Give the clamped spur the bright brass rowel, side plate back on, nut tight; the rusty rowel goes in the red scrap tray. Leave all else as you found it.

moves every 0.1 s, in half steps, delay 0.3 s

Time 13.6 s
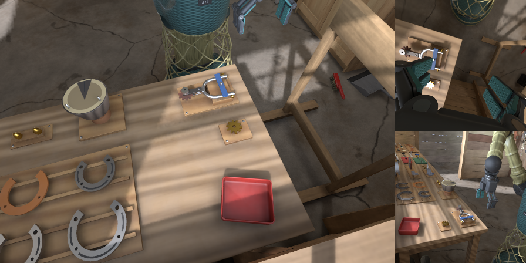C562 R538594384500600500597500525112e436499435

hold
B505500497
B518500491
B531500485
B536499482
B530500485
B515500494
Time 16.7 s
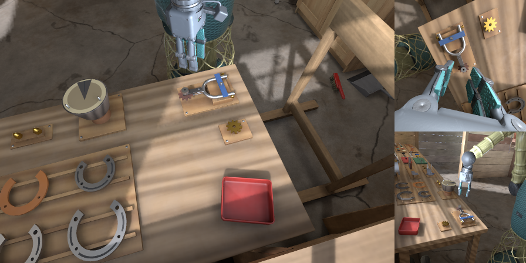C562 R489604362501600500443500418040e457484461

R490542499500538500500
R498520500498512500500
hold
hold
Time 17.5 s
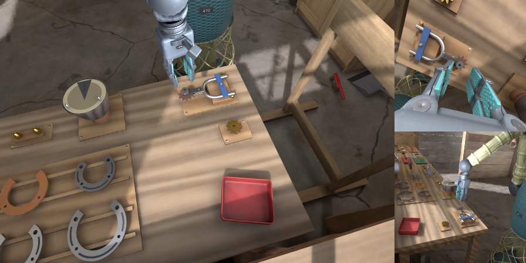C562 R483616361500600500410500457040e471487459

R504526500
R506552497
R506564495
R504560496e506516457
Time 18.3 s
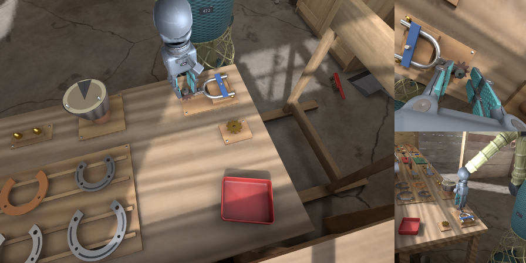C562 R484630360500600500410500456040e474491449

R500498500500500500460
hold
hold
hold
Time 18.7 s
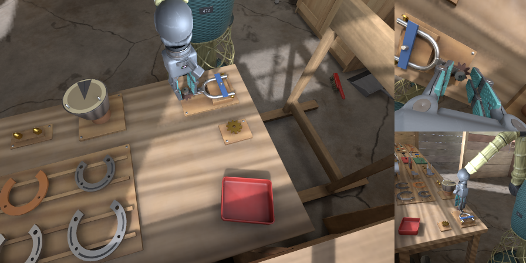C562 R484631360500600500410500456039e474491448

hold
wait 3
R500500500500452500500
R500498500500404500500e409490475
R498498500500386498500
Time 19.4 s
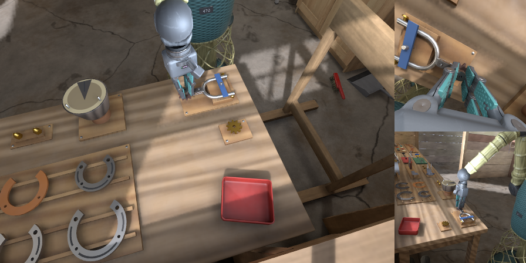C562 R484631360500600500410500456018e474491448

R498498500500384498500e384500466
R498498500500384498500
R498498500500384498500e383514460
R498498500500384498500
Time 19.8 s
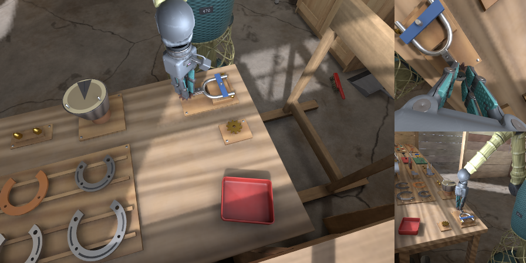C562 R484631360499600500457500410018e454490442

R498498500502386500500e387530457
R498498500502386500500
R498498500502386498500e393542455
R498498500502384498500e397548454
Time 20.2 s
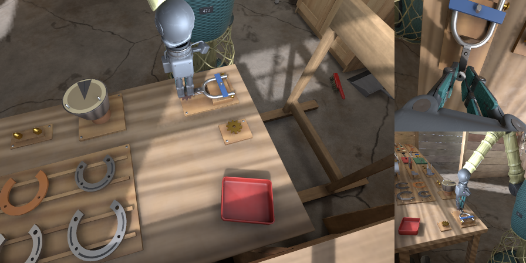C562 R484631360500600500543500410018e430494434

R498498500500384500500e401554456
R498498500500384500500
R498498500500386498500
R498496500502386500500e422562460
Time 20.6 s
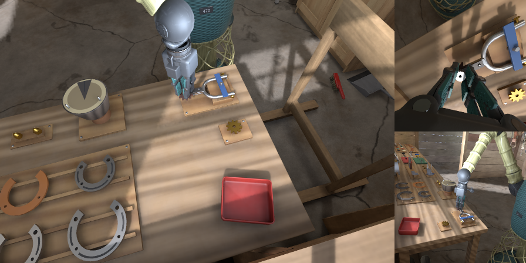C562 R484631360500600500597500475018e409504425

R498496500502384500500
R498496500500384500500
R498496500500386500500e444560467
R498496500500388500500
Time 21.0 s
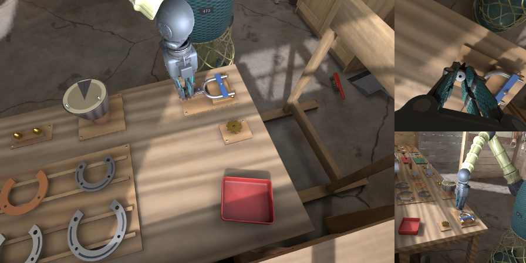C562 R484631360499600500581501558018e393516416

R496496500502390500500
R496496500500390500500e461554476
R496496500500390500500
R496496500500392500500e474546481
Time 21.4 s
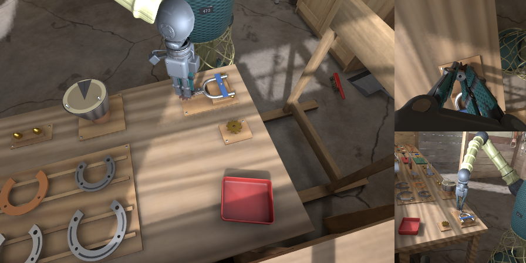C562 R484631360500600500509500600018e384528410

R498496500500394500500
R498496500500396500500e480542482
R496496500500394500500
R496496500500394500500e482538486
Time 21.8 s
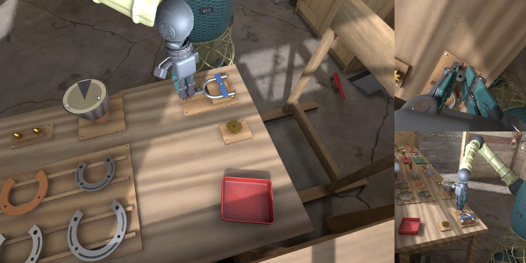C562 R484631360500600500433500574018e377539405

R496496500500396502500
R496496500500396500500e487534487
R496496500500396500500
R496496500500402500500e491530489
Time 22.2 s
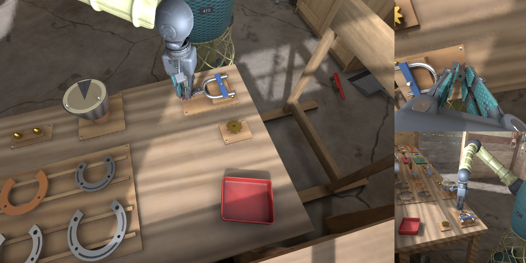C562 R484631360500600500400500504018e374547402

R496496500500440500500
hold
R496496500500498502500
R496496500500500502500
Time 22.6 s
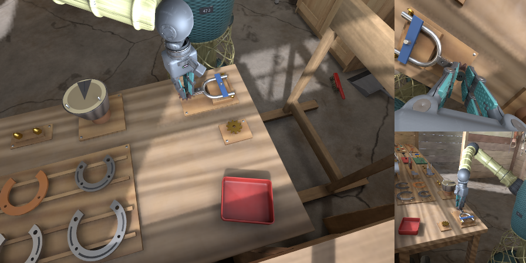C562 R484631360500600500423501436018e372553399

hold
R496496500500502502516
hold
hold
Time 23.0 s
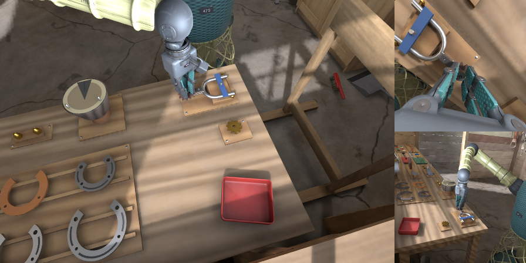C562 R484631360501600500426501433018e372553399

R500500502
R504502502500506500500
R502500502500542500500
R500500502500582500500e509476509
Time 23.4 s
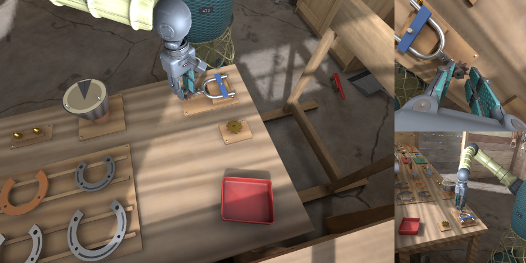C562 R483630360500600500425500434034e371553400

R502498502500602500500
R502500500500604500500e515470511
R502500502500604502500
R502500502500606500500e516464515
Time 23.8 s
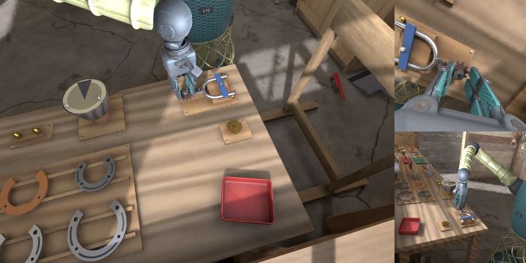C562 R484631360501600500402500479034e373548401

R500498500500608500500
R500498500500608500500e518462516
R502498500500608500500
R502500502500610500500e524458520
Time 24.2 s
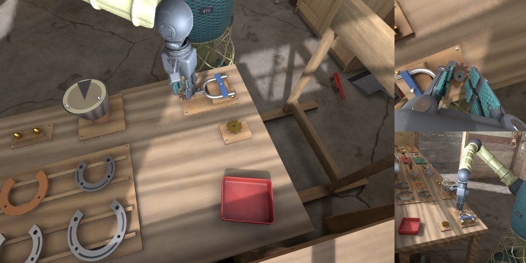C562 R484631360500600500417500556034e377540404

R500498502500610500500
R500498500500608500500e528454521
R502498500500608500500
R502500500500610500500e541448526
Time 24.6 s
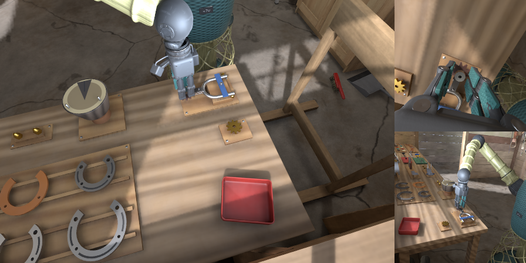C562 R484631361500600500485500599034e382531409

R500500502500612500500
R500500502500614500500e551446531
R502498502502614500500
R502498500502612500500e564444534
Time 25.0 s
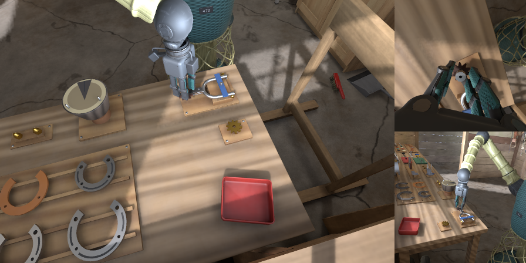C562 R484631360500600500563500578034e390519415

R502498500500614502500e572442537
R502500502500612502500
R502500500500612500500e583448542
R500500500500612500500
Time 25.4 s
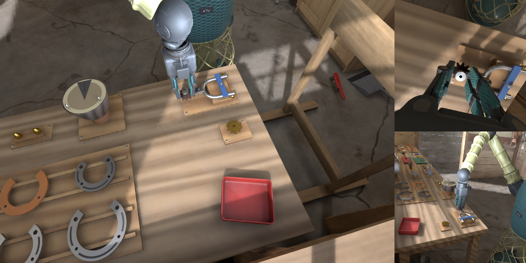C562 R484631360500600500600500502034e404507422

R500500500500614500500e591456541
R502498500500612500500
R502500500500612500500e599468540
R500500502500612502500
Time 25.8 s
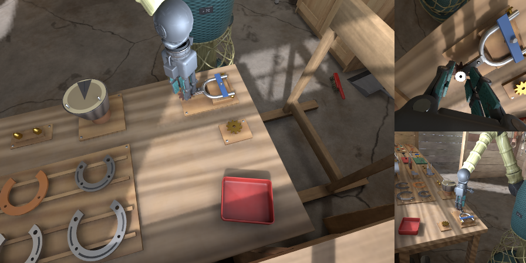C562 R484631360500600500566500425034e423496431

R500500502500614502500e602480538
R502498500500612500500
R500500500500612500500
R500502500500614500500e608500533
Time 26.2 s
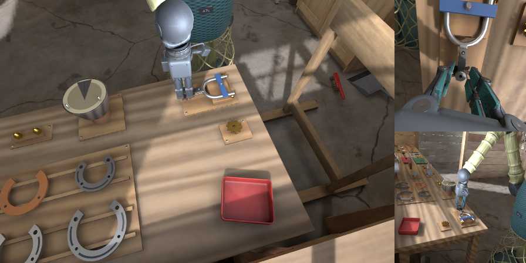C562 R484631360500600500486500401034e446490440

R502500502500600500500
R500500500500554500500
R500500500500514500466
hold
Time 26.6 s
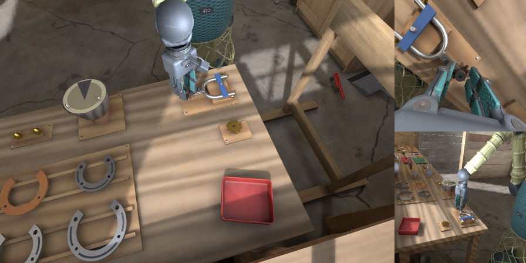C562 R484631361500600500418500443034e468490447

hold
hold
R500498502500500500500
hold
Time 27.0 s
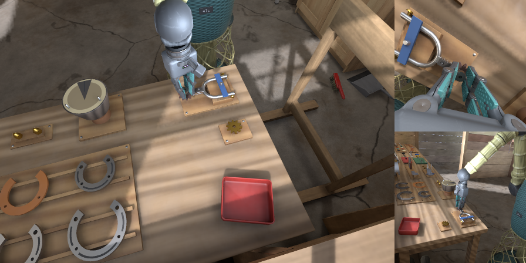C562 R484631360500600500414500449019e470490447

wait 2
R500498502500452500500e452496485
R500498502500404500500
R500498502500386500500e390500467
R500498502500384500500
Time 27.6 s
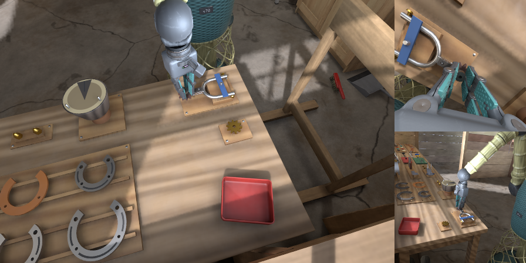C562 R484631360500600500422500437019e466490446

R500498500502384498500e383512460
R500498500502386498500e385518457
R500498500502386498500e385526457
R500498500500386498500e389534457
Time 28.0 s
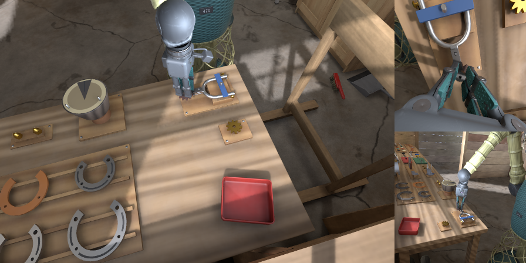C562 R484631360499600500496500400019e444491439

R500498500500386498500
R500498500500386500500e397546454
R500498500500386500500
R500498500502388498500
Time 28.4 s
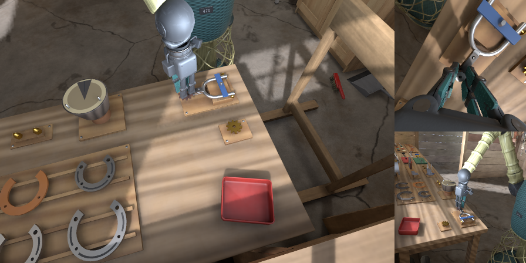C562 R484631360500600500574500433018e422497430

R500498500502388498500e415558458
R500498500500388498500e419562458
R500498500500386498500
R500498500500388500500e436562464
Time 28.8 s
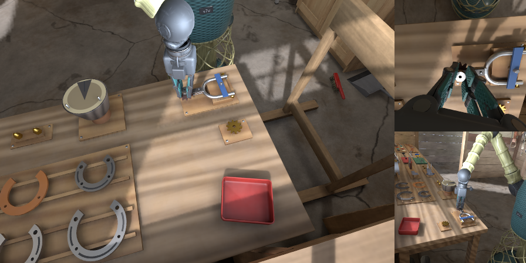C562 R484631360499600500599501512018e403508421

R500498500500388500500
R500498500502386500500
R500498500502388500500e457556472
R500498500500392500500
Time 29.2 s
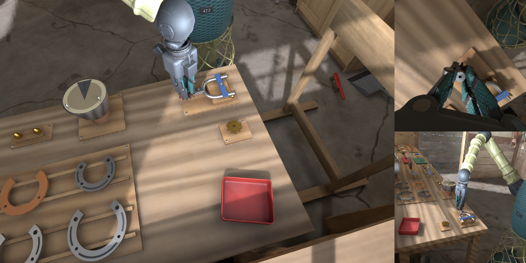C562 R484631360500600500555501583018e389521413

R500498500500392500500e465552475
R500498500500392500500
R500498500502392500500
R500498500500392500500e478544480
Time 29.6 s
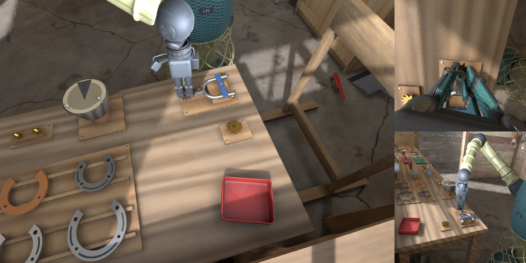C562 R484631360500600500475500597018e381533407

R500498500500392500500
R500498500500392500500
R500498500500394500500e484538485
R500498500500396500500
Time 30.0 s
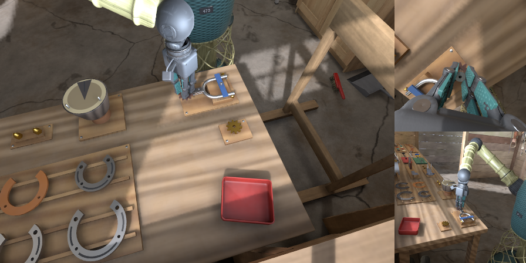C562 R484631360500600500412500548018e376542403

R500498500500394500500
R500498500500394500500e489532487
R500498500500410500500
R500498500500450500500
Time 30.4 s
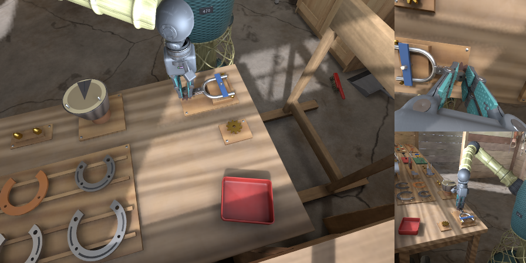C562 R484631360500600500405500470018e373549400

R500498500500484500516
hold
hold
hold
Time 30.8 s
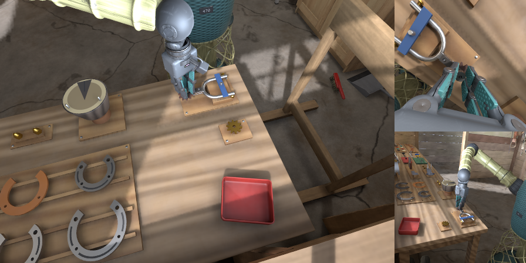C562 R484631360500600500426500433023e372553399

hold
hold
R500500502500544500500e504490504
R502500502500588500500
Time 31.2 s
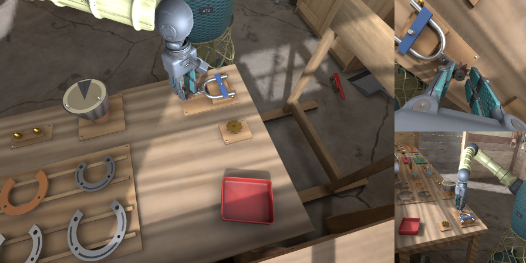C562 R484631360500600500425500433035e372553399

R502498502500602500500e511472511
R502498500500602500500
R500500500500604500500e513468513
R500500500500606500500
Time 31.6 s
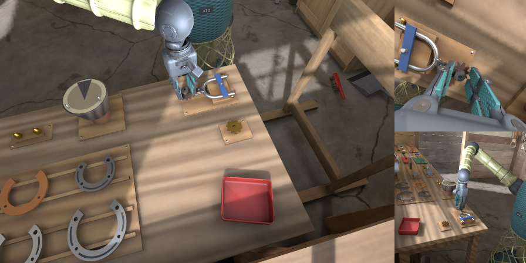C562 R484631361500600500402500479035e373549401

R500500502500608500500e516464515
R500498502500608500500
R500498500500608500500e520460518
R502498500500608500500
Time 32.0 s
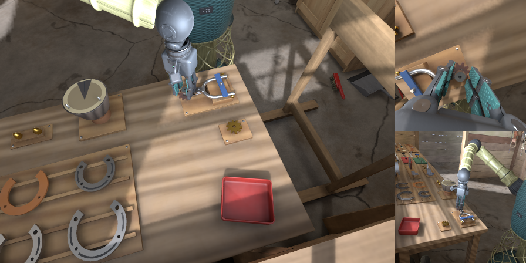C562 R484631360500600500417500556035e376541404

R502500500500608500500e526456519
R500498500500608500500
R500498502500608500500e532452523
R500498502500610500500
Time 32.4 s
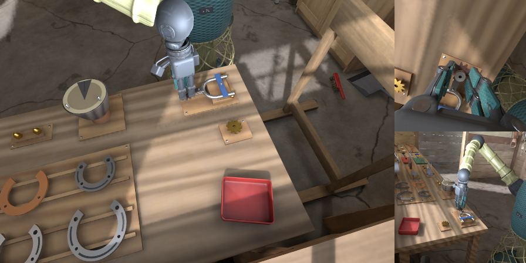C562 R484631360500600500485500599035e381532408

R502500500500612500500e543448528
R502500500500614500500
R500500500500614500500e556444533
R500498502500612500500
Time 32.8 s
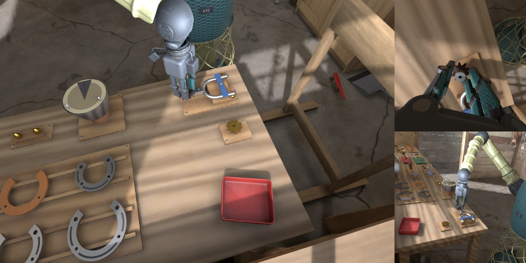C562 R484631360500600500563500578035e389521414

R500498502500614500500e568442537
R502498500500614500500
R502500500500614500500e580448538
R500500500500614500500
